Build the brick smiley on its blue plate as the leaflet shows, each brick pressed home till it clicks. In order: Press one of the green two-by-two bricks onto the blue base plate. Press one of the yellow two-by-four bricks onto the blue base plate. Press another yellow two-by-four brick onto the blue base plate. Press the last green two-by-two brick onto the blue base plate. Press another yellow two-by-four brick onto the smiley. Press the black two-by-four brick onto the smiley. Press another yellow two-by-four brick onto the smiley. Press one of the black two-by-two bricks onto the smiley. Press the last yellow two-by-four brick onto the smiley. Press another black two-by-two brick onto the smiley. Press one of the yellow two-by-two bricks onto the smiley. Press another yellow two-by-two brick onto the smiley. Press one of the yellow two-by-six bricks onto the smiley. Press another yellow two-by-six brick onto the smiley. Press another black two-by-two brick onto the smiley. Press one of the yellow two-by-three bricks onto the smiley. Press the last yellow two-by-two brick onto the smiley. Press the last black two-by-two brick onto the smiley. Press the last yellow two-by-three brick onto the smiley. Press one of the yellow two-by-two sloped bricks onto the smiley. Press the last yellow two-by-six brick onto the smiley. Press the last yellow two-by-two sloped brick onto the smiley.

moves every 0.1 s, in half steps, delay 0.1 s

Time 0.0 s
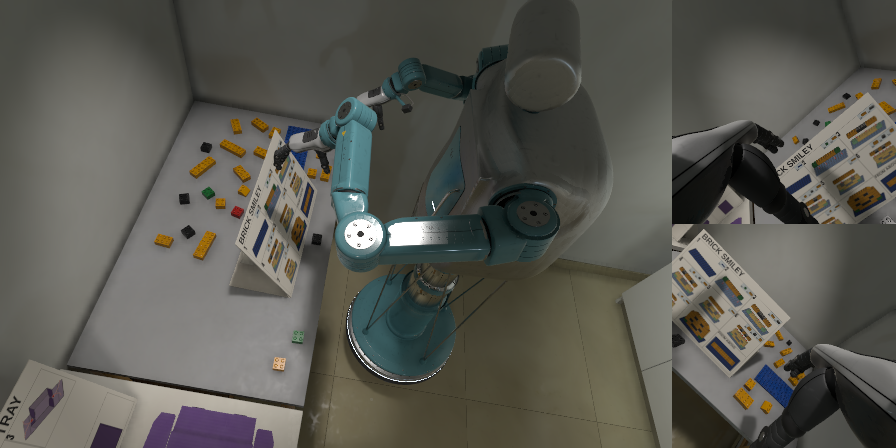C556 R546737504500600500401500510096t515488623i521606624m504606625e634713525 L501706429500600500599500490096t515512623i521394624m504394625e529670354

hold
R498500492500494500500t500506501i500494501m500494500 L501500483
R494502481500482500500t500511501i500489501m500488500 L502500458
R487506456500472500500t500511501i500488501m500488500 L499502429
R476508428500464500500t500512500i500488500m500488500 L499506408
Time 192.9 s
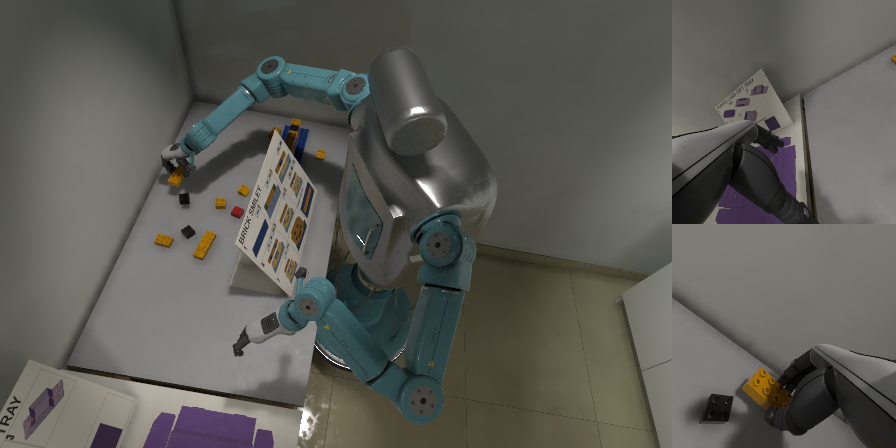C556 R399788483500600500404500528027t515525624i521566625m505566625e477714519 L485747332500600500594499535096t515512623i521394624m504394625e563723299

Re514534498
Re515534497
Re515534495
hold
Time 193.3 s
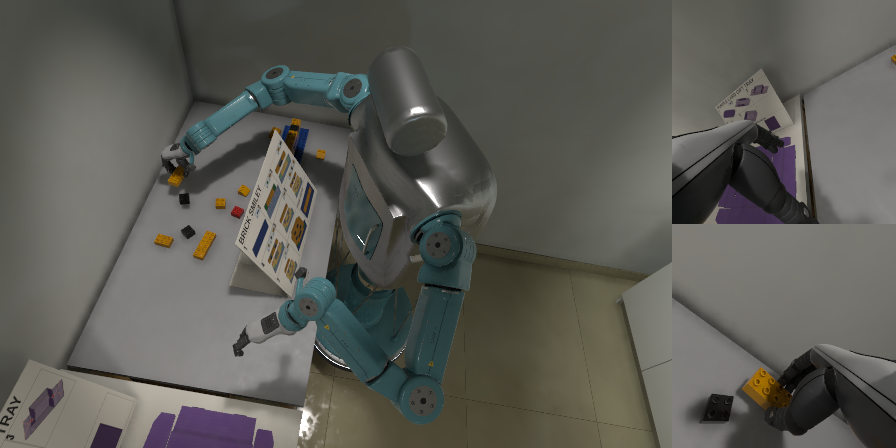C556 R399788483500600500404500528027t515525624i521566625m505566625e480721519 L485747332501600500594499535096t515512623i521394624m504394625e563723299

hold
hold
R524500514500496500500
R547502531498494502500
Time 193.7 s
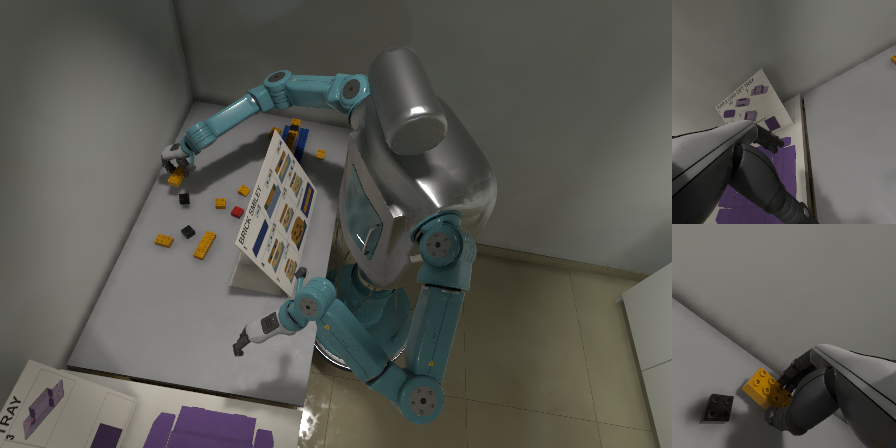C556 R399788483500600500404500528027t515525624i521566625m505566625e481723518 L485747332500600500594499535096t515512623i521394624m504394625e563723299

R569504547498492502500
R581506557500492500500
R586506564500492498500
R586504568498494498500
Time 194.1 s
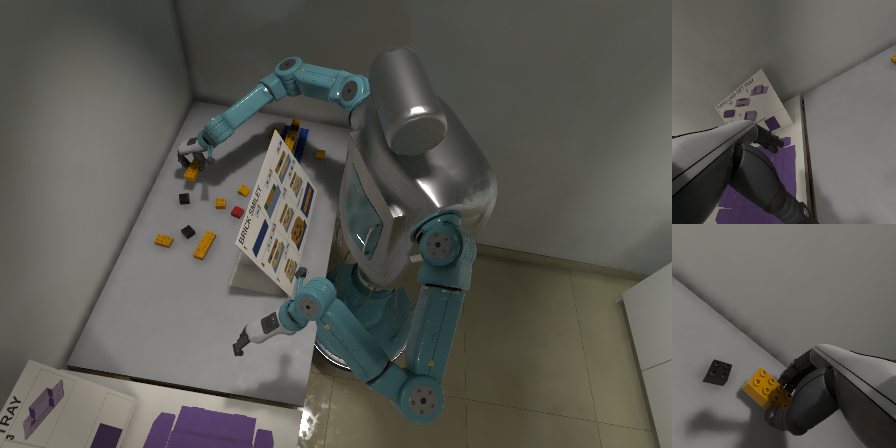C556 R412789492499600500403499523027t515525624i521566625m505566625e490718532 L485747332500600501594499535096t515512623i521394624m504394625e563723299

R585502570498494498500
R587500570500494498500
R585498570500494498500
R585494570
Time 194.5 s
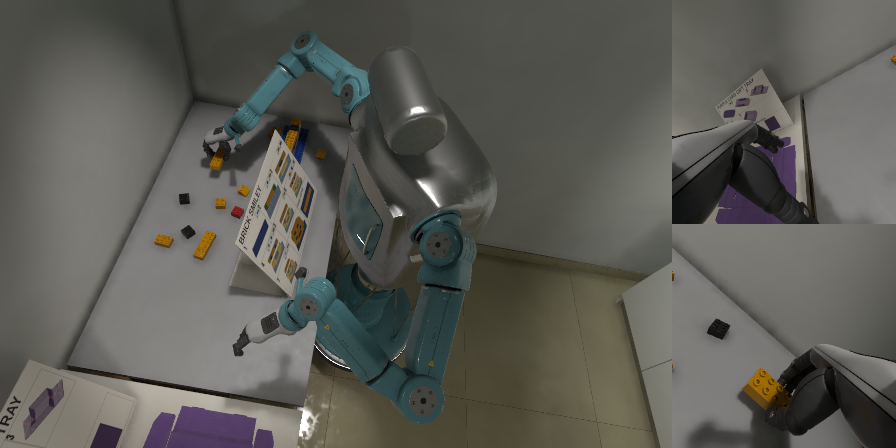C556 R430789506499600500402499519027t515525624i521566625m505566625e501703544 L485747332500600501594499535096t515512623i521394624m504394625e563723299

R585492570500496500500
R586490568500496500500
R586488566498496498500
R586484566498496498500
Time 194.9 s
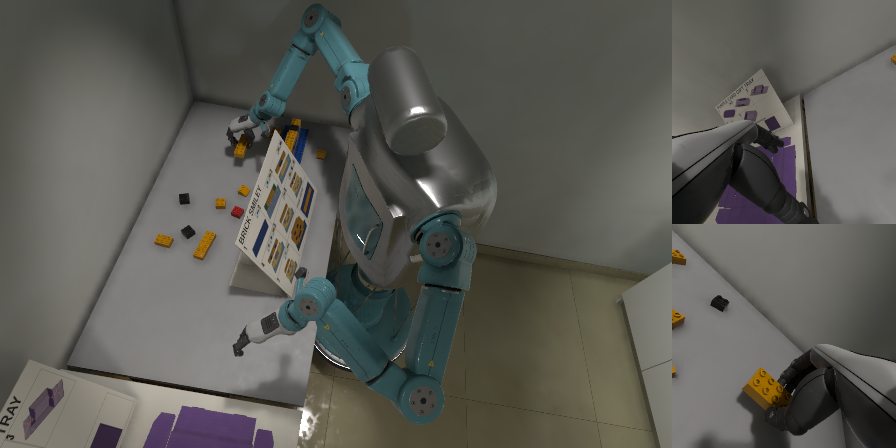C556 R448787521499600500401499515027t515525624i521566625m505566625e508684548 L485747332500600500594499535096t515512623i521394624m504394625e563723299

R586482566
R586480564500498500500
R589478562
R589478560
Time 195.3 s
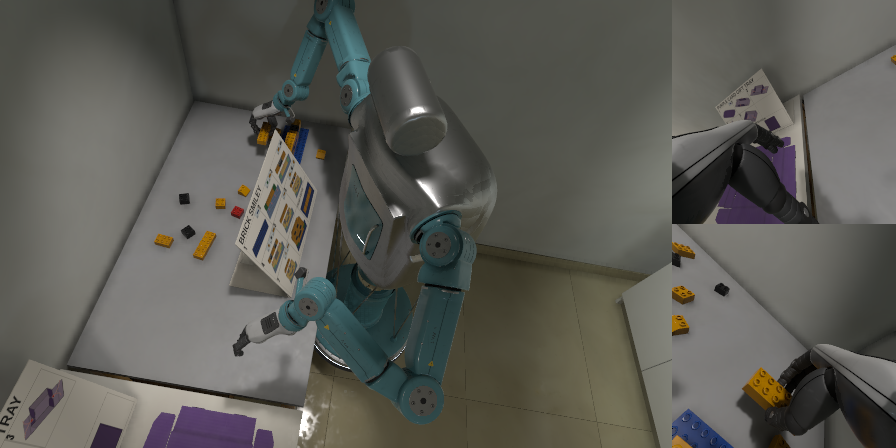C556 R466783535499600499401499513027t515525624i521566625m505566625e517671549 L485747332500600501594499535096t515512623i521394624m504394625e563723299

R586480556500498498500
R579484550e603488504
R564496538e601508503
R546506524e579520502
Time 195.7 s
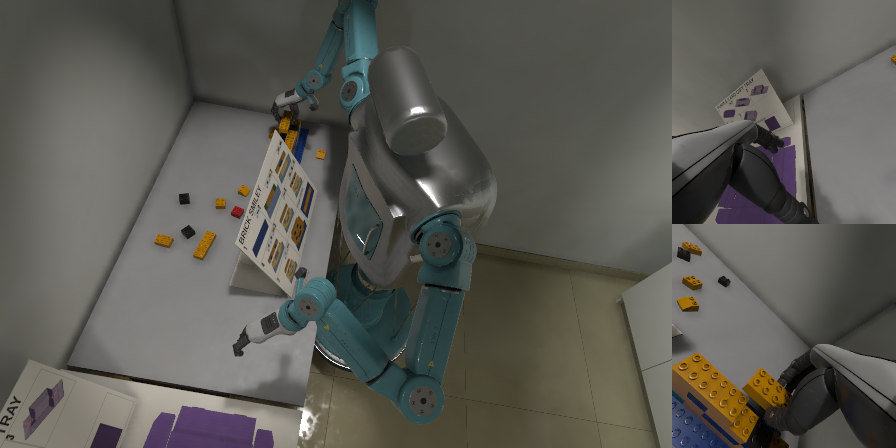C556 R484779547500600500401500512027t515525624i521566625m505566625e535665550 L484747332500600501594499535096t515512623i521394624m504394625e563723299

R524508512
hold
hold
hold
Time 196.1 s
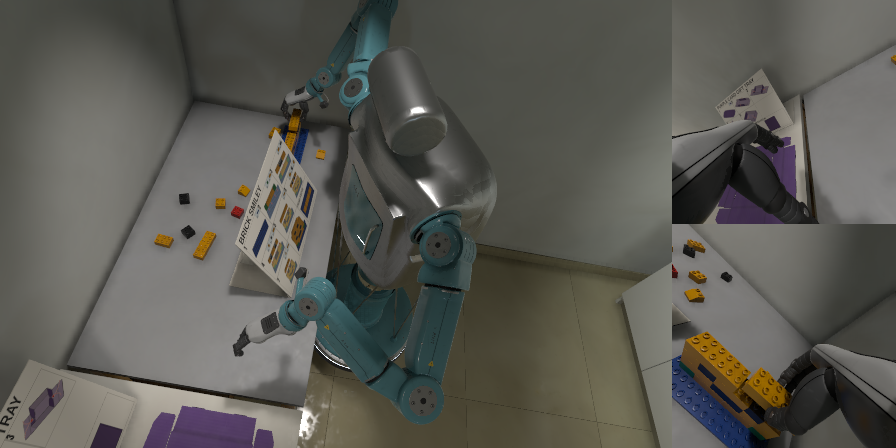C556 R491780550500600500401500512027t515525624i521566625m505566625e546668550 L485747332500600500593499535096t515512623i521394624m504394625e563723299

R498516500
R496530499498502500500t502516496i500490497m499494498
R496528497
R498518498
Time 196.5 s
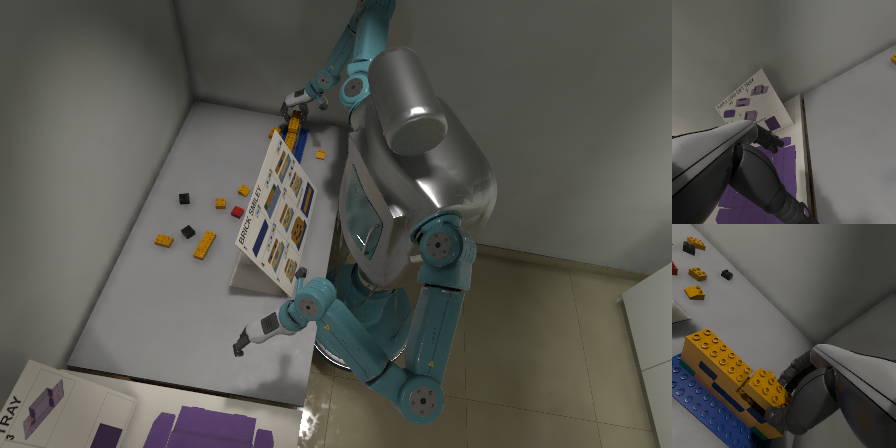C556 R490783550500600499401500512027t515525624i521566625m504566625e544670551 L485747332500600500594499535096t515512623i521394624m504394625e563723299

R501510496
R501506496
R500504498
hold
